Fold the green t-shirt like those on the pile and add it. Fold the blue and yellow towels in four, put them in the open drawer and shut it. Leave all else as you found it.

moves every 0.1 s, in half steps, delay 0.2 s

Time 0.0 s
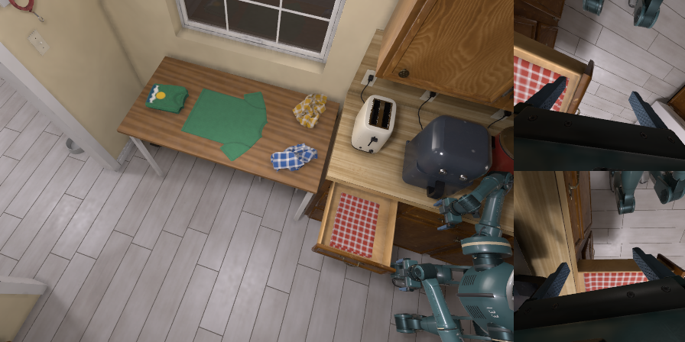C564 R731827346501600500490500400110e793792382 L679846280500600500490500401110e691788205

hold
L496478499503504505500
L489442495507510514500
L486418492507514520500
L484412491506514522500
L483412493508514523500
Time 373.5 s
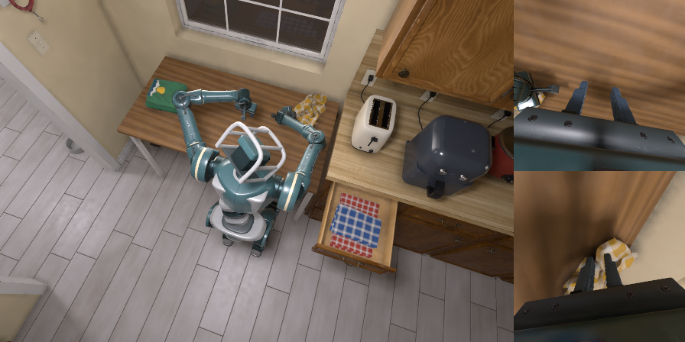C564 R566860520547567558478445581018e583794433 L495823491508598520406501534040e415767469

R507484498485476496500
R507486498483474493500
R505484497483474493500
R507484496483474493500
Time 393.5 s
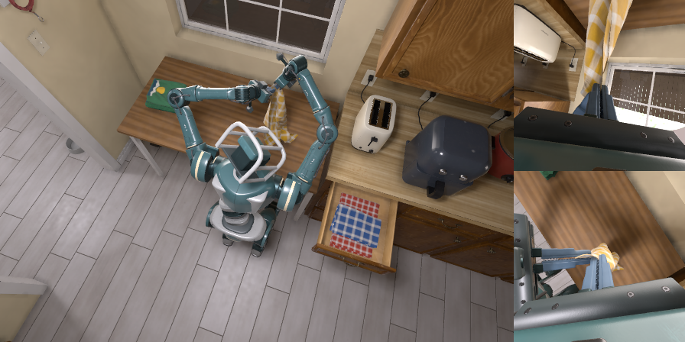C564 R530755484471591529564496577001e579743412 L526758481565551556435500576002e417748459

hold
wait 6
R503500503500500500510
R507496506500500500518
R510484503 L498500499
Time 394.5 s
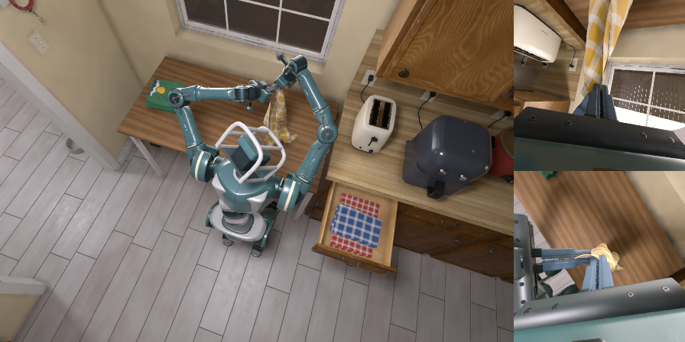C564 R530755484471591529564496577001e579743412 L526758481565551556435500576002e417748459

R512472495500500500514 L497500497
R513464491 L495500497
R515466492 L495498497498500499500
R515480492503498505500 L493492496489498493500
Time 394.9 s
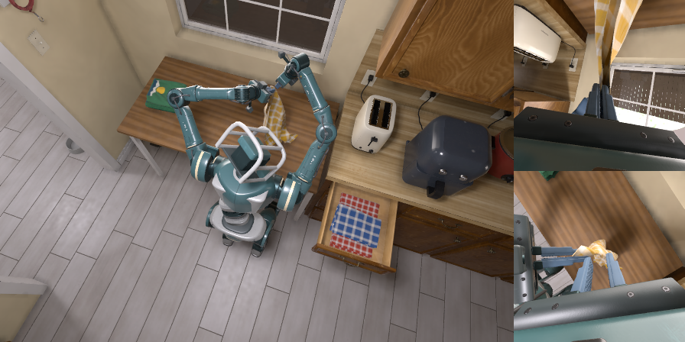C564 R532751484471591529564496577027e577741412 L526758481565551556435500576002e417748458

R513496491504496507503 L491486495479494486500
R513504491506494508500 L493486496475494485500
R511506490508494508500 L491484495475494485500
R511506489508496510500 L491484495474494483500
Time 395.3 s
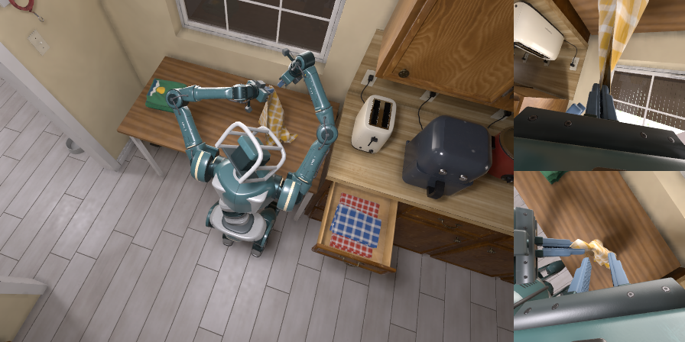C564 R535748481466589531562496578030e582742410 L524756480567553551433514573002e415749459

R513504489506496510503 L491484495474492483500
R513504491506494510500 L491482495473492485500
R511506490506494510500 L491482495475494485500
R511506489508494508500 L493484496475494485500
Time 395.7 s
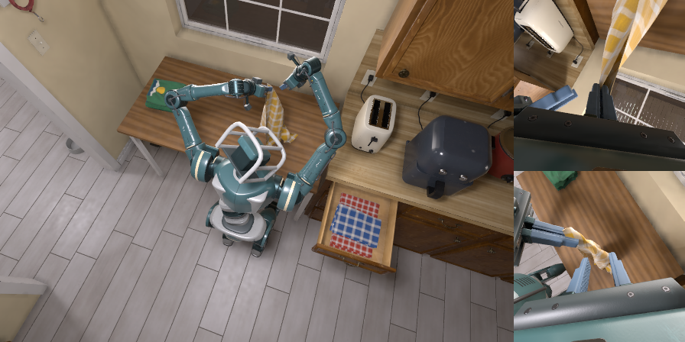C564 R537749479460585534560496580033e590745407 L522753479571554546432533566002e413751459

R511504489508496508503 L491484495476492483500
R511504489506496510500e530512481 L491482495476492483500
R511504490506494510500 L491482495473494485500
R513504491508494508500 L493482496473494485500e489502495
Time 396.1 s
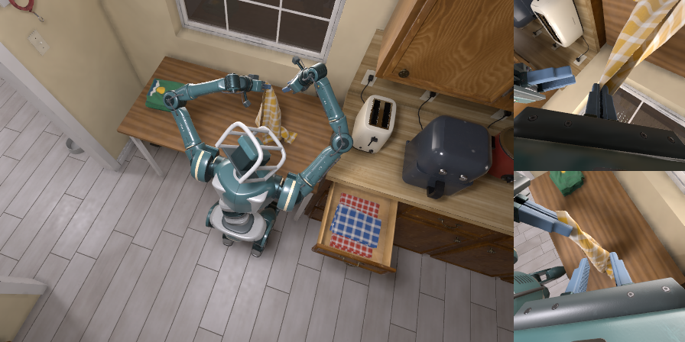C564 R540750477453580537557496582036e597749403 L520749478575554539434552554002e410753459

R513506489508494508503 L493482496476492483500
R511504489506496510500 L491482495476492483500
R511504490506496510500 L491482495475494485500
R513504491506494510500 L490482497475494485500
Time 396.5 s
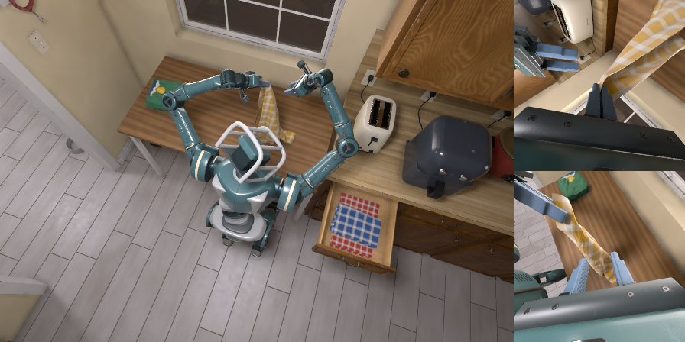C564 R543751475445574539554495584039e603753399 L518745477580551532439571537002e408753458

R513504489506494508503 L490482497474494483500
R513504489508494508500 L491482495474494483500
R511506489508494510500 L491482495475492485500
R513504489506496510500 L493482496475492485500
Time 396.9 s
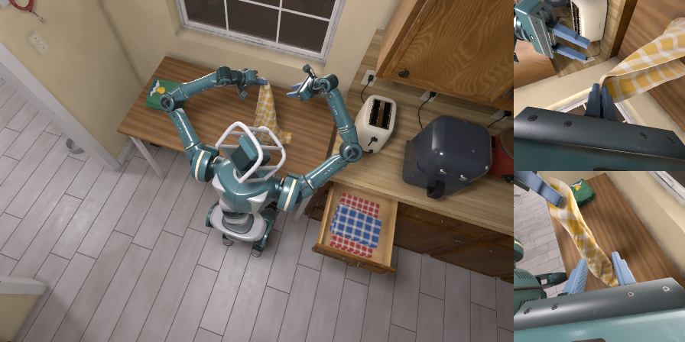C564 R545752472439568540550494586042e609758396 L516741476584547526447583519002e406755458

R513504489506496508500 L493480496475494485500
R510512486508494510500 L493480496472494488500
R509518482508494510503 L495478495471496492500
R511520480508494510500 L498478493470498494500
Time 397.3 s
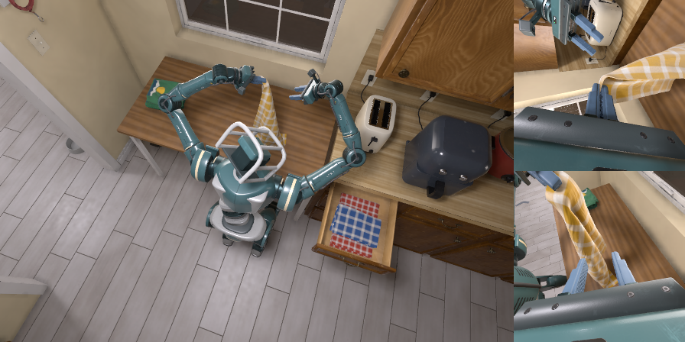C564 R547753470434562541548493587042e613763393 L515737476587544523455589502002e405756458

R510520480508494510500 L496478493470498494500
R510522480508494510500 L493478494470496496500
R510522480508494510500 L495478495470496496500
R511522480506494510500 L496478493470496494500e505488495
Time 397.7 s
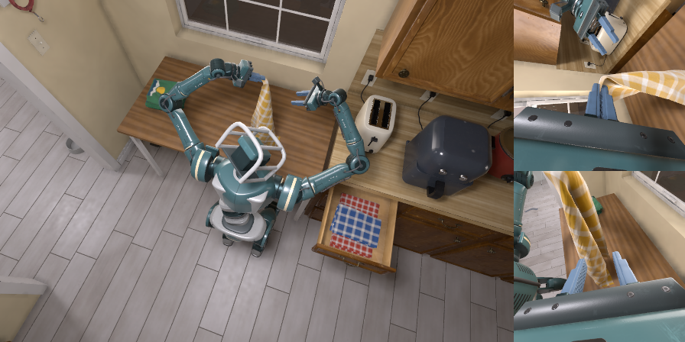C564 R549757466427554542545492589045e619770387 L514733474588544515458589481002e406755458

R510520480506494510500 L495478495472498495500
R510520480508494508500 L495476495472498495500
R510520480508494510500 L497478495470496496500
R510522480508494510500 L495476495470496496500
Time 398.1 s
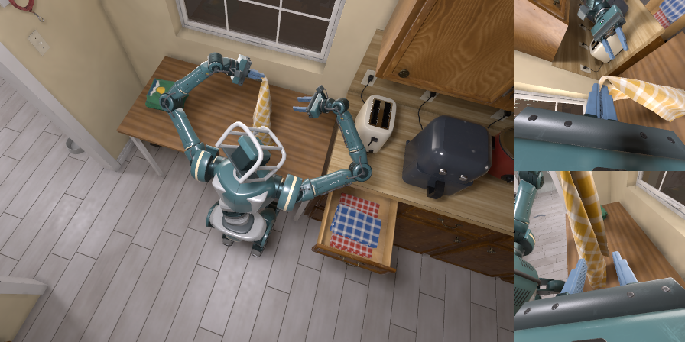C564 R552762461422546541542490590045e623777381 L513728473589544507462584462002e408753458

R510520480508494510503 L496476493470498494500
R510520480508494510500 L496476493470498494500
R510520480508494510500 L495476495470496494500
R510522478508494510500 L495476495470496496500
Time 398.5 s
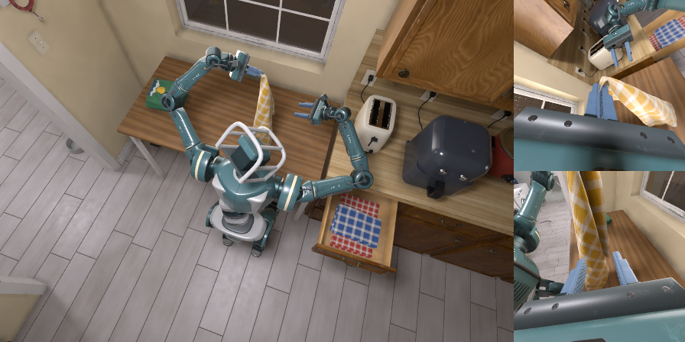C564 R554766457417538540539488591048e625784374 L512723472591542500465574443002e409752458

R512522478508494510500 L495476495470498496500
R512520478508494508500 L495476495470498494500
R510520480506494508500 L497476495470496494500
R510520480506494510500 L495476495470496494500
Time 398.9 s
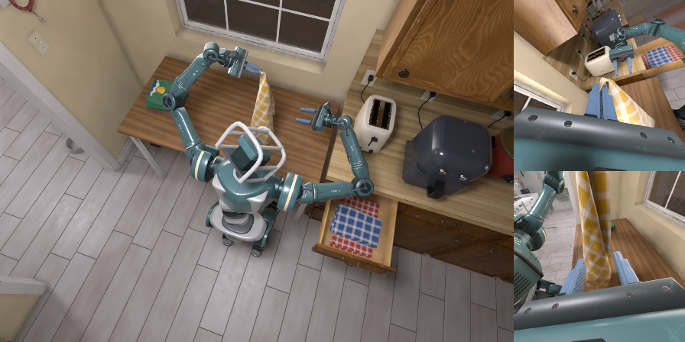C564 R556771452412529539536485592048e626789367 L511718471592538493469561427002e411751458

R510520480508494510500 L495478495472498497500
R507512488 L497486497482498497500
hold
hold
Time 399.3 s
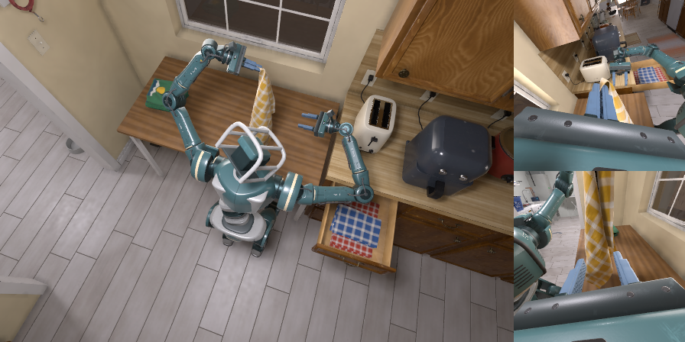C564 R558775448409521536533483593048e626792361 L510713470593533487472545415002e411751458

L499500502
hold
hold
hold
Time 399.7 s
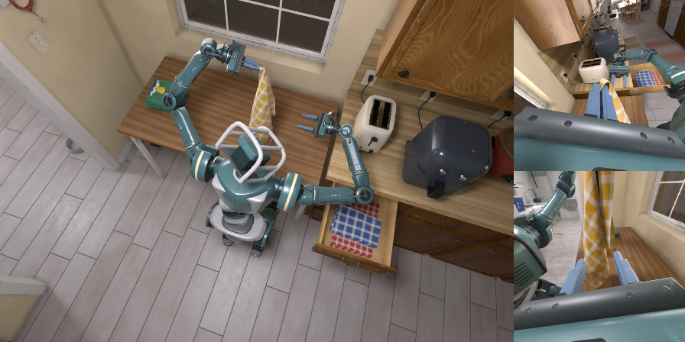C564 R558775448409521536533483593048e626792361 L510713470594533488473545415002e411751458

hold
hold
hold
hold
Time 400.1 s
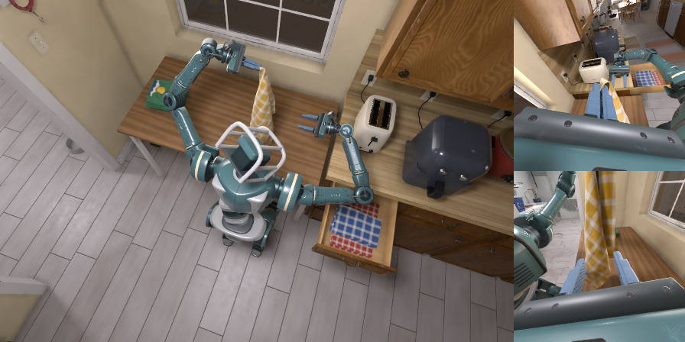C564 R558775448409521536533483593048e626792361 L510713470594533488473545415002e411751458

hold
hold
hold
hold
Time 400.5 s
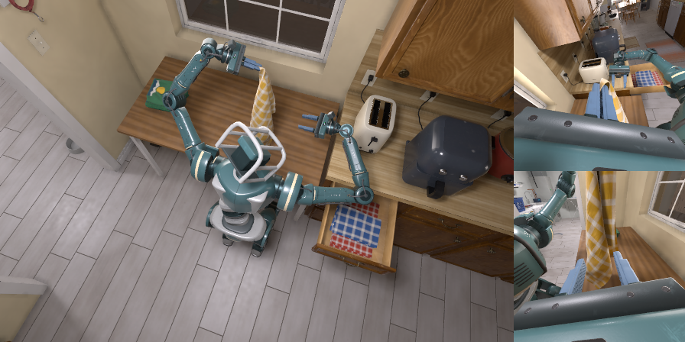C564 R558775448409521536533483593048e626792361 L510713470594533488473545415002e411751458

hold
hold
hold
hold
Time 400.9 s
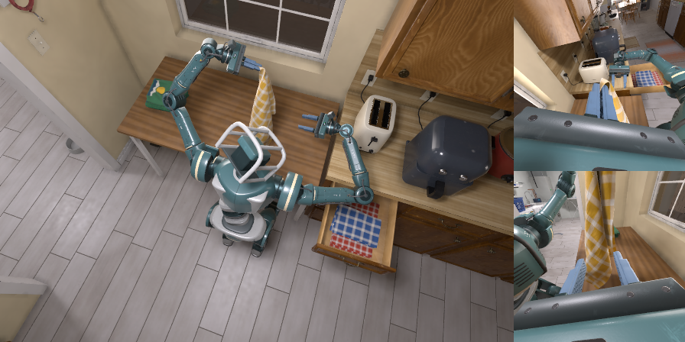C564 R558775448409521536533483593048e626792361 L510713470594533488473545415002e411751458

hold
hold
hold
hold
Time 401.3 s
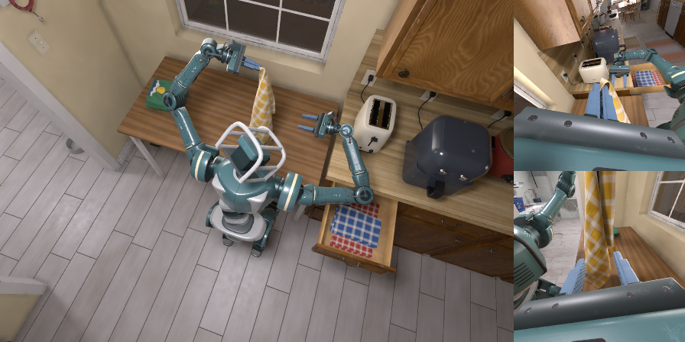C564 R558775448409521536533483593048e626792361 L510713470594533488473545415002e411751458

hold
hold
hold
hold
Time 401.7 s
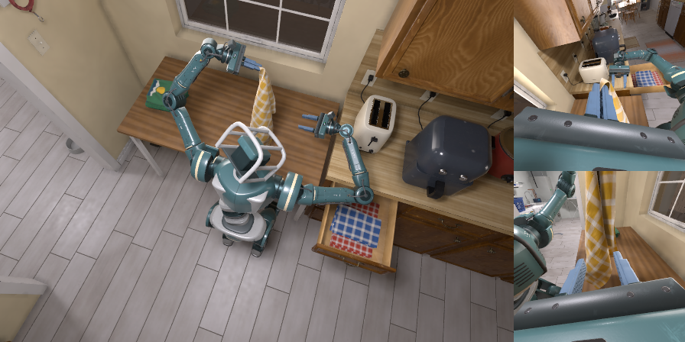C564 R558775448409521536533483593048e626792361 L510713470594533488473545415002e411751458

hold
hold
hold
hold
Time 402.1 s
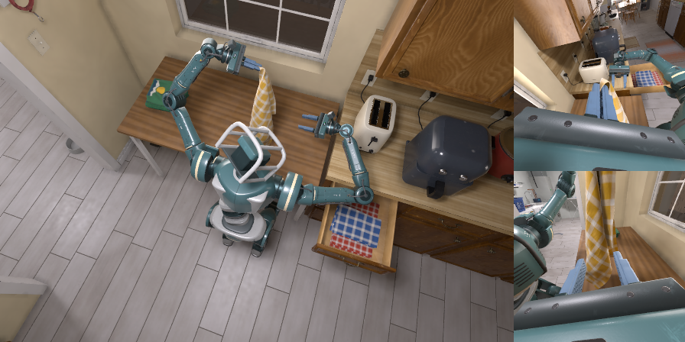C564 R558775448409521536533483593048e626792361 L510713470594533488473545415002e411751458

hold
hold
hold
hold
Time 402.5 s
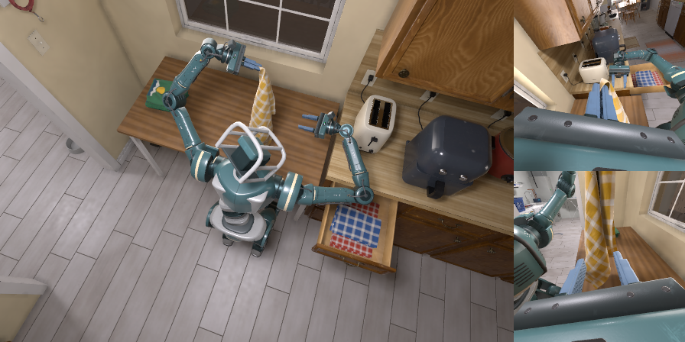C564 R558775448409521536533483593048e626792361 L510713470594533488473545415002e411751458

hold
hold
hold
hold
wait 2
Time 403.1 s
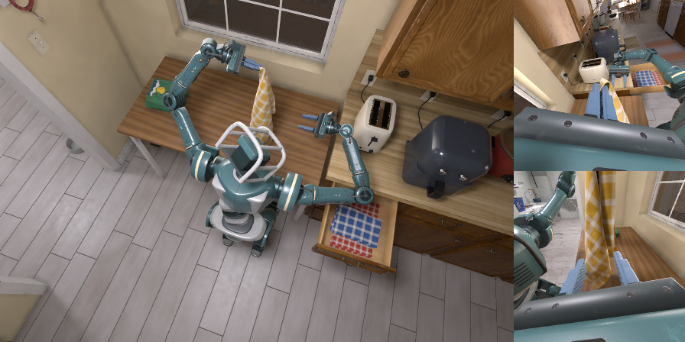C564 R558775448409521536533483593048e626792361 L510713470594533488473545415002e411751458

hold
hold
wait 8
L500498500511504499500e501496498
L500498500521508497500
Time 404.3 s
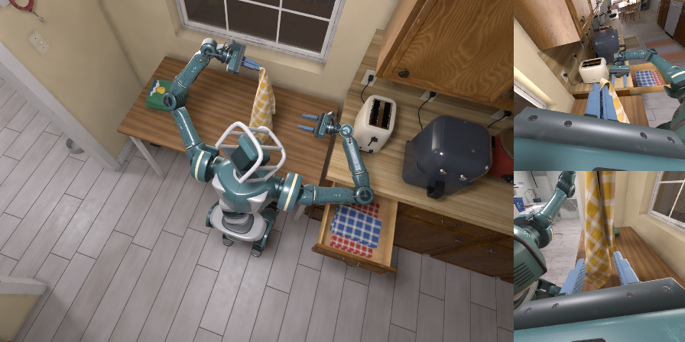C564 R558775448409521536533483593048e626792361 L510713470594533488473545415002e411751458

L500498500526508497500
L499500502526508497500
L499498502526510497500
L499498502526510497500
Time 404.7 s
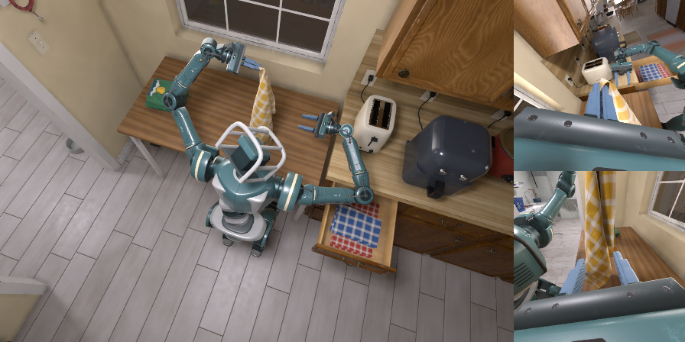C564 R558775448409521536533483593048e626792361 L510712470594533488469559426002e411751458

L499498502528510497500
L500498500528510497500
L500498500528508497500
L500500500528508497500
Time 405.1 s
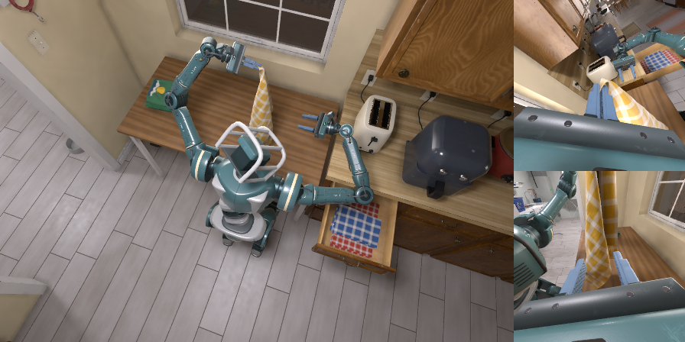C564 R558775448409521536533483593048e626792361 L510712470593533487466574442002e413752460

L500498500526510497500
L500498500526510497500
L499498502528510497500e501498498
L499498502528508497500
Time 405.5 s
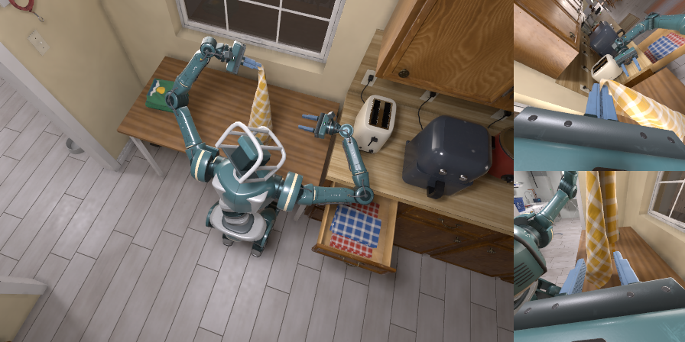C564 R558775448409521536533483593048e626792361 L510712470594533488465584460002e414752460

L500498500526508497500
L500498500526510497500
L499500502528510495500
L499502502528510495500
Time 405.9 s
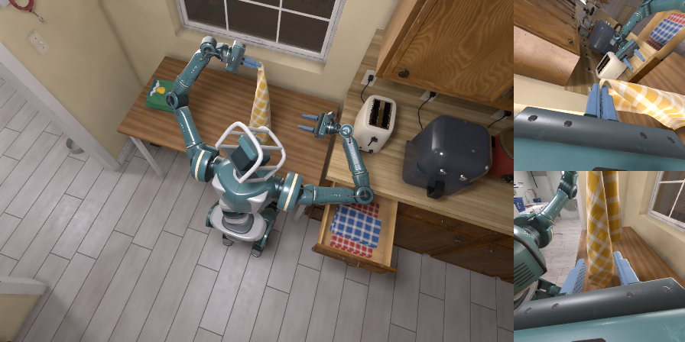C564 R558775448409521536533483593048e626792361 L510711470593533488465591480002e414752461

L498502501528510497500
L499502502528510497500
L499502502528510497500
L500502500528510497500
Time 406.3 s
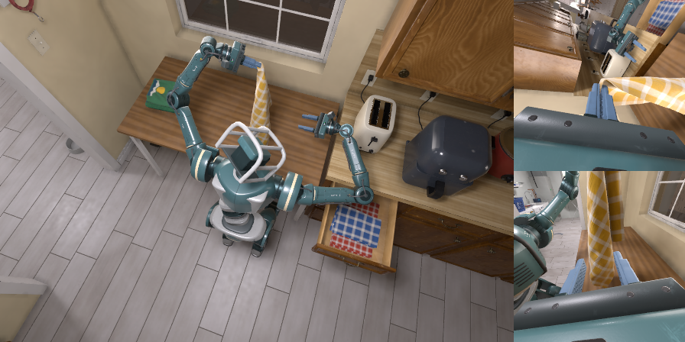C564 R558775448409521536533483593048e626792361 L509712471594533488467594502002e415754462

L499502502528510497500
L500502500530510496500
L500502500530510496500
L498502501526508497500
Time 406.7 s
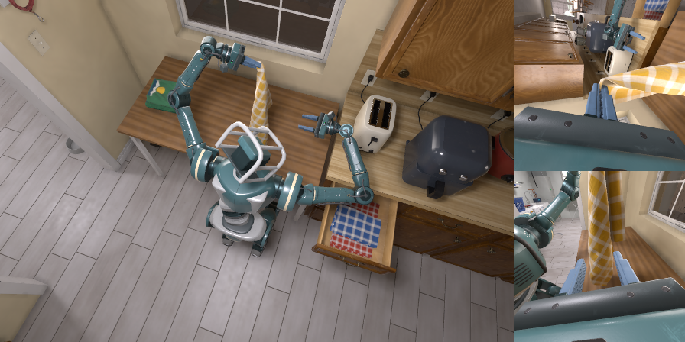C564 R558775448409521536533483593048e626792361 L509712471594533488471592527002e415755463

L499502502517506498500
hold
hold
hold
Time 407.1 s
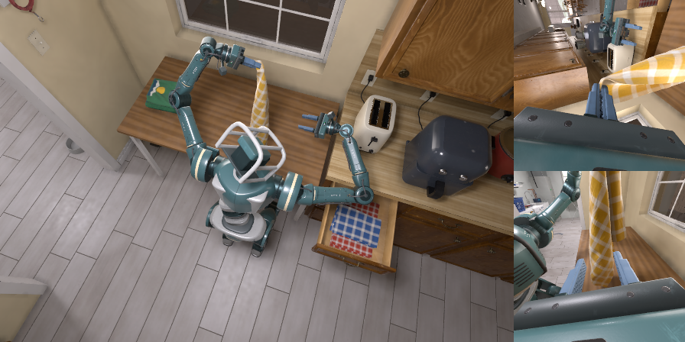C564 R558775448409521536533483593048e626792361 L509712471594533488473589538002e416756464

hold
hold
L499500498
hold
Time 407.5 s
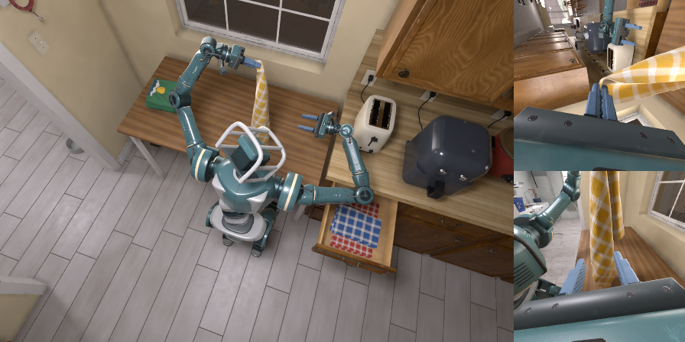C564 R558775448409521536533483593048e626792361 L509712471594533488473589537002e416756464

hold
hold
hold
hold
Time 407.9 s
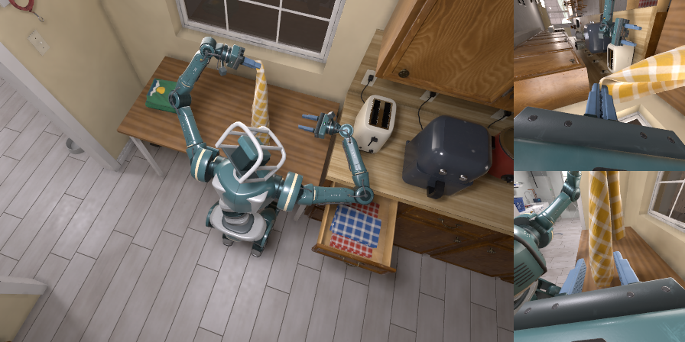C564 R558775448409521536533483593048e626792361 L509712471594533488473589537002e416756464

hold
hold
hold
hold
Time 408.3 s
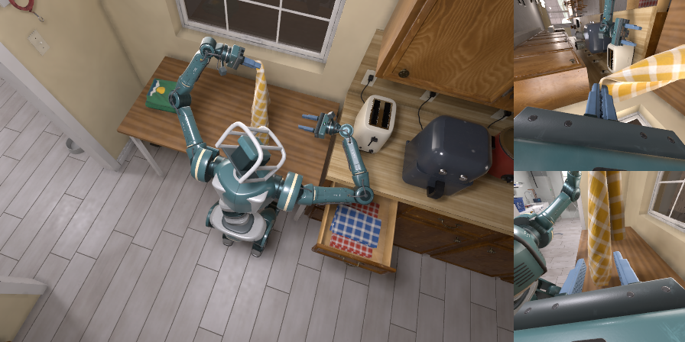C564 R558775448409521536533483593048e626792361 L509712471594533488473589537002e416756464

hold
hold
hold
hold
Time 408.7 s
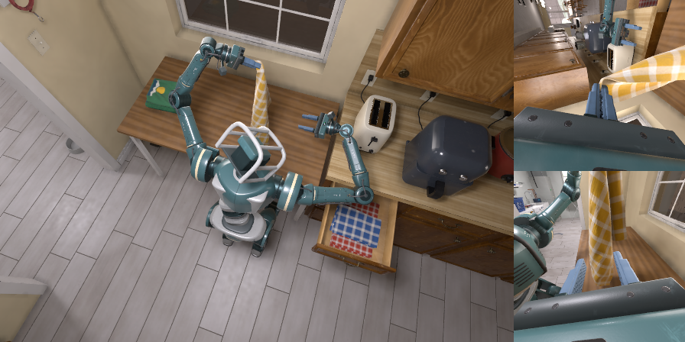C564 R558775448409521536533483593048e626792361 L509712471594533488473589537002e416756464

hold
hold
hold
hold
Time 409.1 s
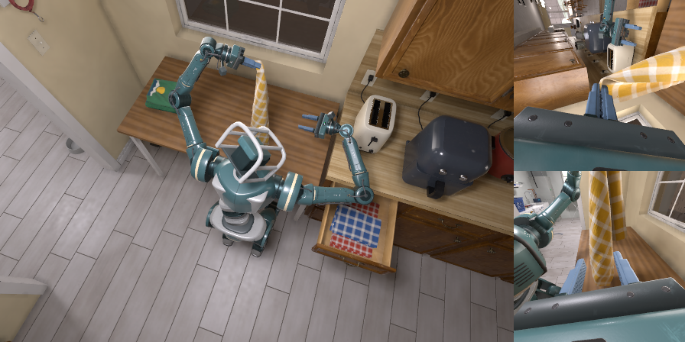C564 R558775448409521536533483593048e626792361 L509712471594533488473589537002e416756464

hold
hold
hold
hold
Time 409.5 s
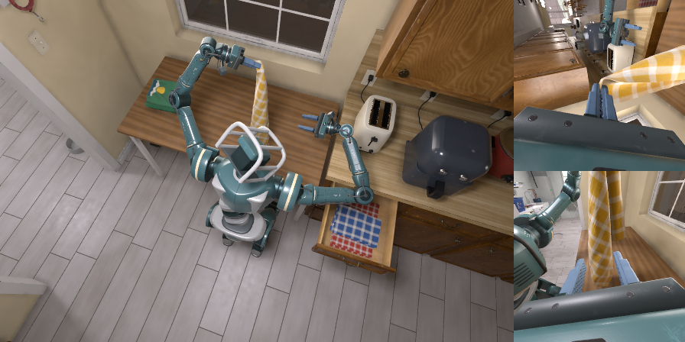C564 R558775448409521536533483593048e626792361 L509712471594533488473589537002e416756464

hold
hold
hold
hold
hold
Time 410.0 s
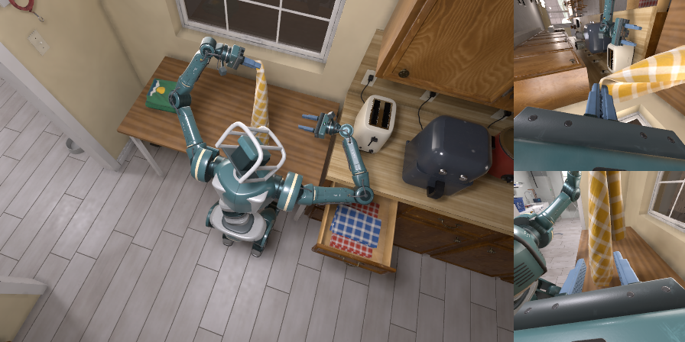C564 R558775448409521536533483593048e626792361 L509712471594533488473589537002e416756464

hold
hold
hold
hold
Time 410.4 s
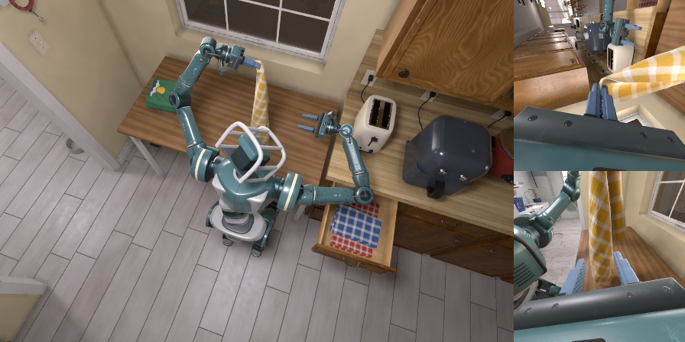C564 R558775448409521536533483593048e626792361 L509712471594533488473589537002e416756464

hold
hold
hold
hold
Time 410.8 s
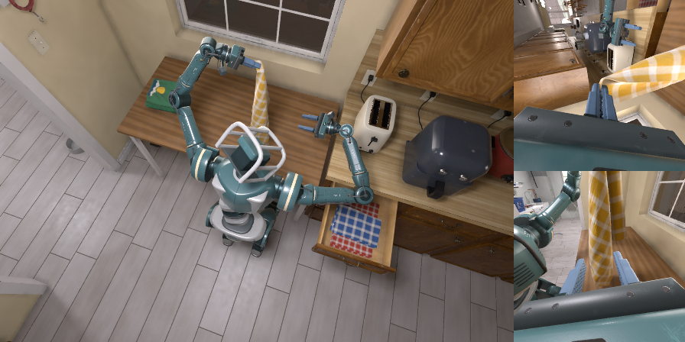C564 R558775448409521536533483593048e626792361 L509712471594533488473589537002e416756464

hold
L501498498486494505500
L501498498475488510500
L501498498470486511500
L500498500470486511500e502478486
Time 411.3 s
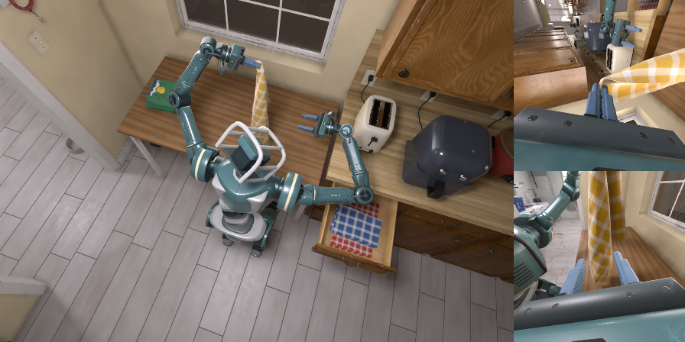C564 R558775448409521536533483593048e626792361 L509712471593535489469591528002e416754463

L498498499470486513500
L499498498470484513500
L501498498470484513500
L501498498470486511500
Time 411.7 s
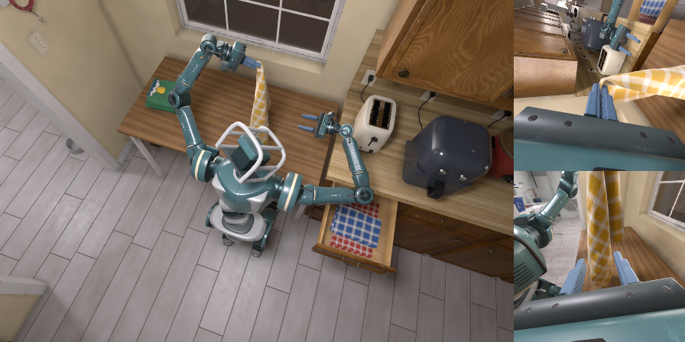C564 R558775448409521536533483593048e626792361 L509712470591541490459591503002e417750460

L499498498468486510500
L499498498468486512500
L499496498470486513500
L501498498470484511500
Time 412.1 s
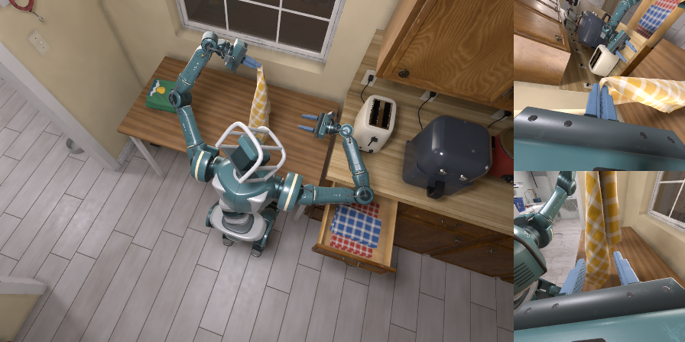C564 R558775448409521536533483593048e626792361 L509711470587548489451584475002e419747458

L500498500473484509500
L500500500473482509500
L501500498472480511500
L499500498475480510500
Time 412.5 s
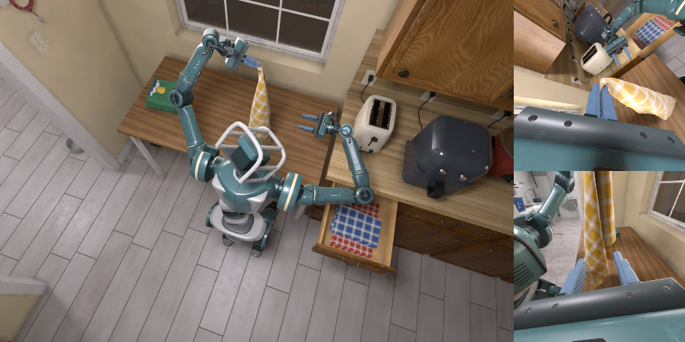C564 R558775448409521536533483593048e626792361 L509711470585552490450574455002e421744456

L499498498475482510500
L499500498473482509500
L501500498473482509500
L500500500475480510500
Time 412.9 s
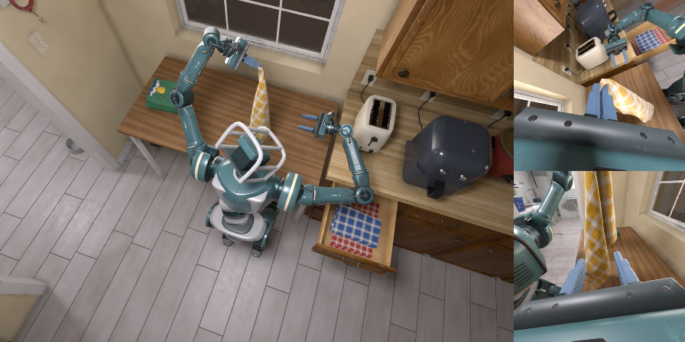C564 R558775448409521536533483593048e626792361 L509711469582557491453557432002e423741454

L499500498475480510500e508484486
L501500498473480509500
L499500498475482510500
L500500500475482510500
